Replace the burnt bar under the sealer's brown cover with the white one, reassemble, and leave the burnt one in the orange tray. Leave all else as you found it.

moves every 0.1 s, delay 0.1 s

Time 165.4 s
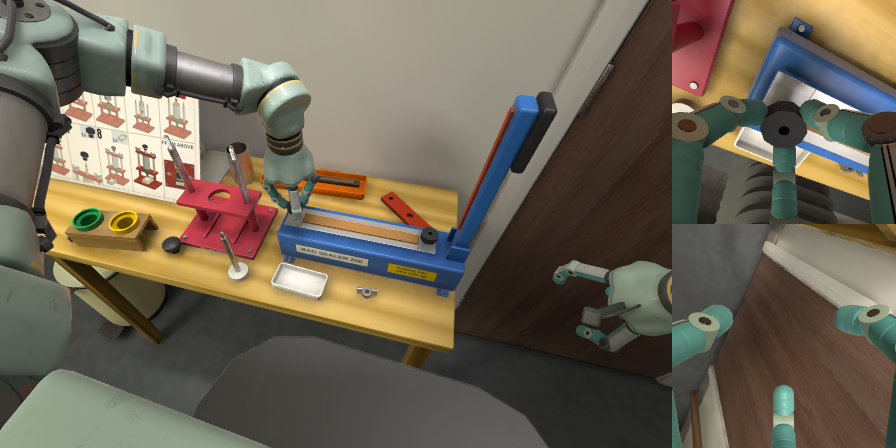C550 R601622311500591542525459588080t500452647i542524647m458524647e643557231 L479624365500600500574500568027t500521646i519489646m481490646e421536336 E517550

L499503499500481500500
L499503499500480500500
L499503499500479500500
L499503499500479500500
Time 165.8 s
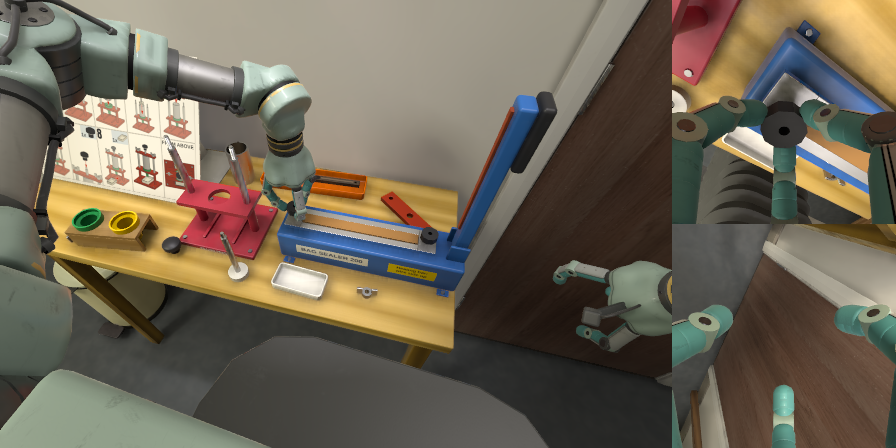C550 R601622311500591542525459588080t500452647i542524647m458524647e643557231 L479625365500600500560500580027t500521646i519489645m481490646e421537336 E517550

L499502499500479500500
L499502499500479500500t500490495i488506495m513506494
L498501499500479500500
L498501498500481500500m511509495
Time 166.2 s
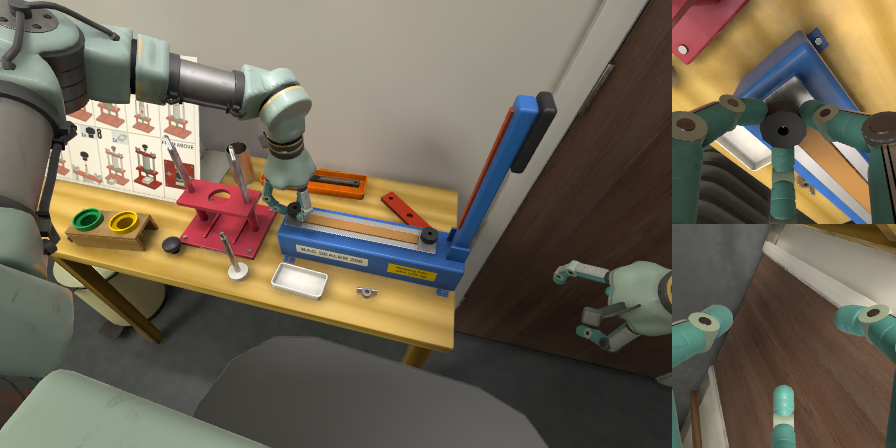C550 R601622311500591542525459588080t500452647i542524647m458524647e643557231 L479626365500600500535500594027t500521646i520490646m483488646e420539337 E517550

L498501498500493500500
L497501499500506500500i484502494m508511495
L497501499500516500500
L497501499500520500500e505496501
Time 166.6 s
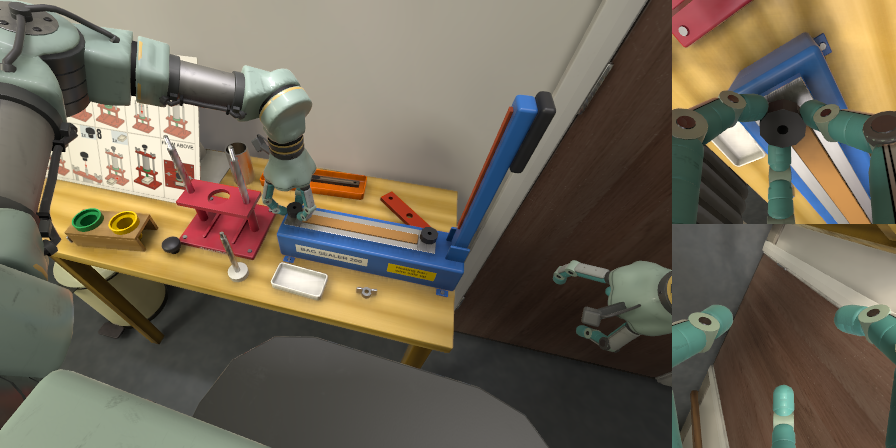C550 R601622311499591542525459588080t500452647i542524647m458524647e643557231 L479626365500600500530500595027t500521646i521491646m484488646e420539337 E517550

L498501499500521500500
L498501499500521500500
L499501499500521500500
L499501499500522500500
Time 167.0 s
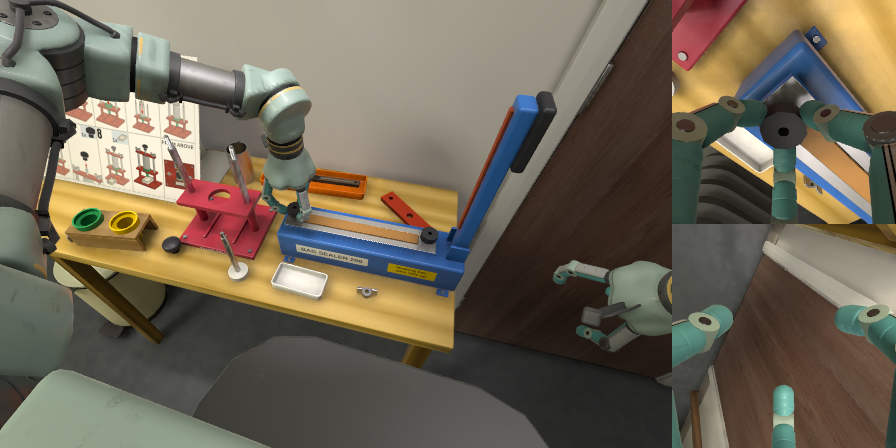C550 R601622311500591542525459588080t500452647i542524647m458524647e643557231 L479626365500600500552500586027t500521645i518488645m480490646e421537337 E517550

L499501498500522500500i489506495m514507494
L499500498500521500500
L499500498500515500500
hold
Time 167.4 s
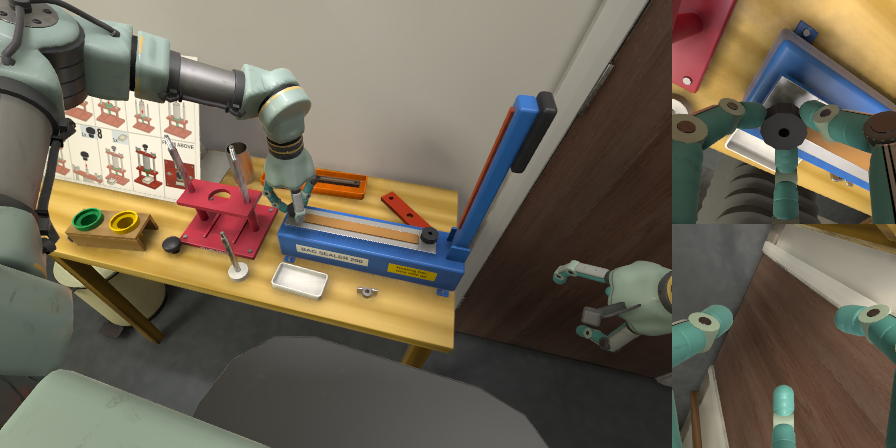C550 R601622312500591542525459588080t500452647i542524647m458524647e643557231 L479626366500600500569499573027t500521645i518488645m480491646e421537337 E517550

Li489507495m514506494
hold
hold
Lt500495498i494503498m507503497
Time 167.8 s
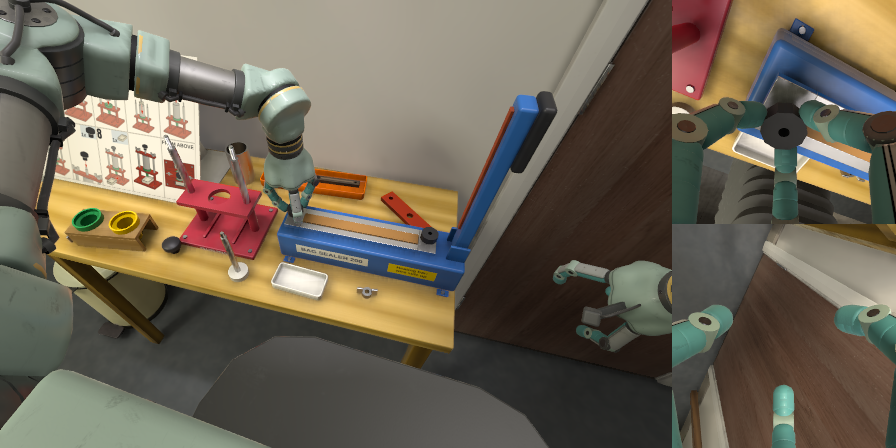C550 R601622311500591542525459588080t500452647i542524647m458524647e643557231 L479626365500600500573499568027t500521645i518488645m480490646e421537337 E517550

Lt500499500i499500500m500501500
Lt500501500i501499500m499500500
Lt500503500i502498500m498499500
Lt500504500i503498500m497498500
Lt500509500i508496500m492495500
L500500499t500516500i515493500m486491500
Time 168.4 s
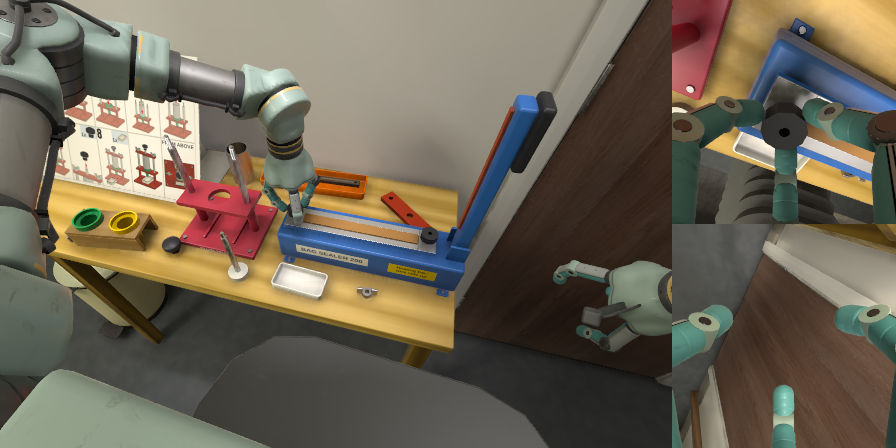C550 R601622311500591542525459588080t500452647i542524647m458524647e643557231 L479626365500600500574500568035t500525646i521486646m477488646e421537337 E517550

Lt500523501i521489501m481488500
Lt500526501i524487501m478486500
Lt500527500i525486500m477485500
Lt500527500i524486500m476485500
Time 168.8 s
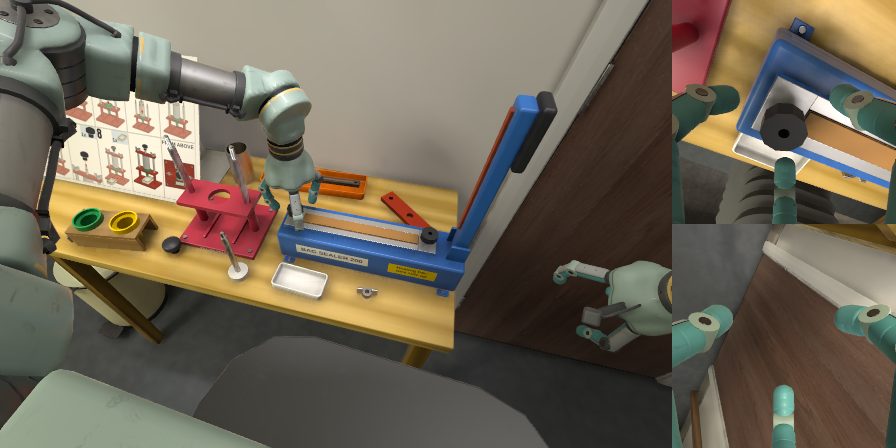C550 R601622311500591542525459588080t500452647i542524647m458524647e643557231 L479626365500600500574500568088t500553647i545474647m455475647e421537337 E517550

Lt500525499i522487499m477487499
Lt500515499
Lt500507499m493496499
Lt500502500
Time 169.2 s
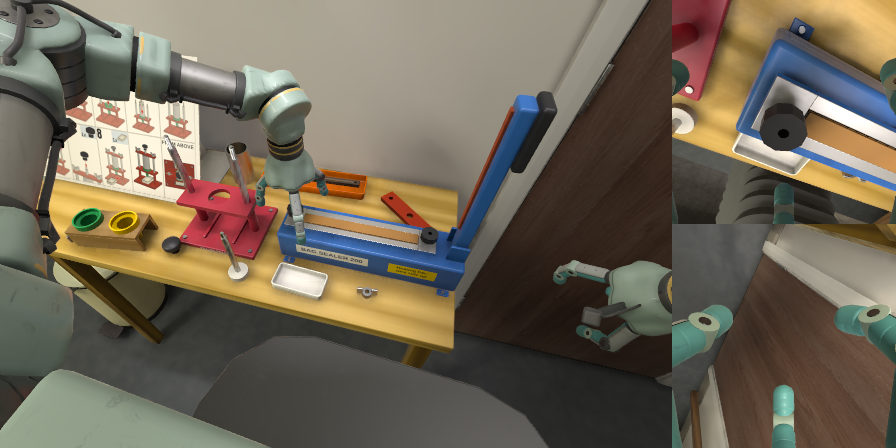C550 R601622311500591542525459588080t500452647i542524647m458524647e643557231 L479626365500600500574500568142t500580646i569460647m431460646e421537337 E517550

hold
hold
hold
L499496499
L499490499500499500500
